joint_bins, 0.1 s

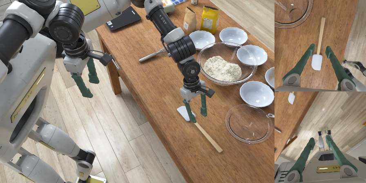R joints 169 -5 -88 93 -81 53 10, 350 63 432, 0 0 -100, 4 -100 0, 42. L joints -46 144 51 90 -40 9 108, 687 265 83, 28 -24 -93, -65 -76 1, 42. Torso joints 479. Camera 716 -377 1087, -26 55 -79, 95 31 -9

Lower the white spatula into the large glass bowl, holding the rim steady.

128 128 128 128 128 128 128 87 127 129 128 127 128 128 128 86 128
